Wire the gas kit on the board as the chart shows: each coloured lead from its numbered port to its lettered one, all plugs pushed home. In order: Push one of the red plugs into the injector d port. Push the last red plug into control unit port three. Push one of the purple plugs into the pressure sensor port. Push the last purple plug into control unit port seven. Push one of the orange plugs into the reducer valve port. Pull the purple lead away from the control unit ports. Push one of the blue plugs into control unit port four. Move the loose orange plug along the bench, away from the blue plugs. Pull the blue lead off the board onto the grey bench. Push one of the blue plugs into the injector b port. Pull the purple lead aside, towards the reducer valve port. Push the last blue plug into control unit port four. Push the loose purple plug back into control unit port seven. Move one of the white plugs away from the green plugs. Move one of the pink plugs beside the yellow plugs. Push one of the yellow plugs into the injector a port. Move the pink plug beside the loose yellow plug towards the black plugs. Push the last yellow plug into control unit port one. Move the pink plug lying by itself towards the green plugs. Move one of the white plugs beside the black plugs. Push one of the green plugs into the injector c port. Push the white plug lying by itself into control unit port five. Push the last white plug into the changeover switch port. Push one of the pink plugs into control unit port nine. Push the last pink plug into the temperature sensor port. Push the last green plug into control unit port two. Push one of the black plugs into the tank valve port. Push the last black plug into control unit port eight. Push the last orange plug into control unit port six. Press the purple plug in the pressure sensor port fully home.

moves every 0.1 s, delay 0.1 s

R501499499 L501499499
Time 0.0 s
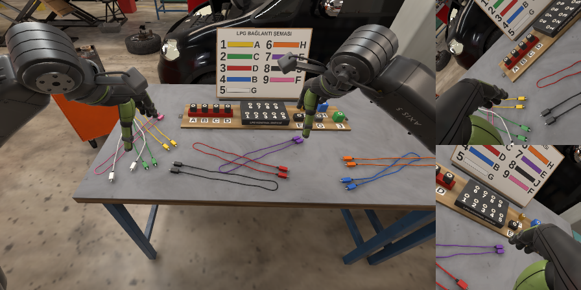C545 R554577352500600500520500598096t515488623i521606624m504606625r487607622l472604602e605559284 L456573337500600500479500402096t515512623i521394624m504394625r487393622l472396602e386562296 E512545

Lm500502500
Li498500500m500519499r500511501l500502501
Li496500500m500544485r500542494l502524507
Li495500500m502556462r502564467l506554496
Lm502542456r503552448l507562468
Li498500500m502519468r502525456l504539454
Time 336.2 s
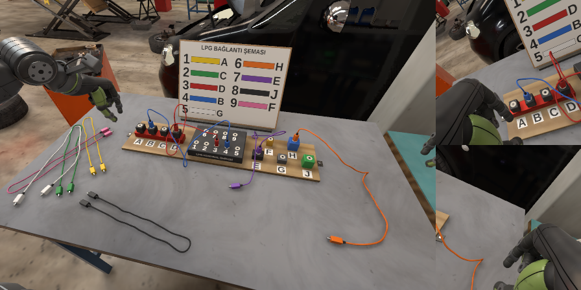C545 R619583325484599506537500593011t515529625i515565625m506544574r490540566l478539559e633548225 L427583366517599500496500400012t515472624i515434626m506457574r490460566l479461560e374547279 E512545

L501499499
hold
L501499498
hold
hold
B500501501
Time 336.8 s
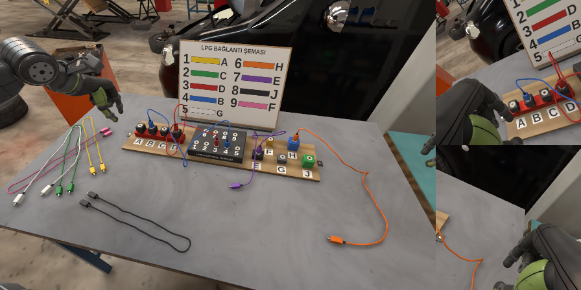C545 R619583325484599506537500593011t515529625i515565625m506544574r490540566l478539559e633548225 L428583366517599500496500400012t515472624i515434626m506457574r490460566l479461560e375547279 E512545

B499507508
B498518521
B496531536
B494543548
B493551557
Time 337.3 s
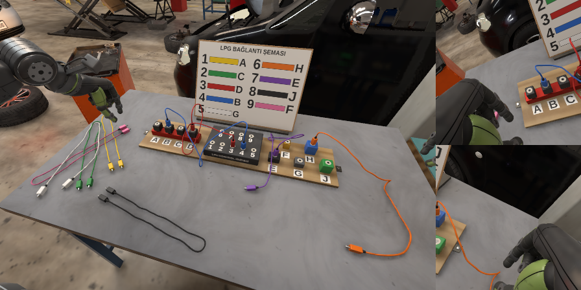C545 R618584325483598507537500593011t515529625i515565625m506544574r490540566l478539559e633548222 L426582366516599500497500400012t515472624i515434626m506457574r490460566l479461560e375547281 E512545

B492554562
L501498499500500500500 B491555564
B492552561
B493546553
B495537542
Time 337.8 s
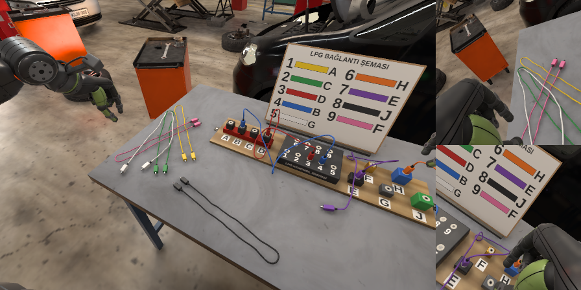C545 R620583325484599506537500593011t515529625i515565625m506544574r490540566l478539559e637548221 L428583365517598499497500400012t515472624i515434626m506457574r490460566l479461560e379547281 E512545

B497526530
B498512515
R505501499
hold
hold
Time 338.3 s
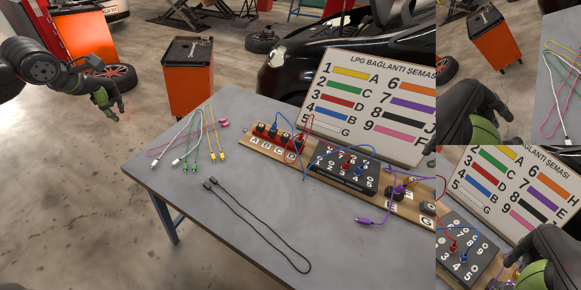C545 R621583325484599506537500593011t515529625i515565625m506544574r490540566l478539559e634548225 L429583366517599499497500400012t515472624i515434626m506457574r490460566l479461560e375547279 E512545

hold
hold
L497500499
hold
hold
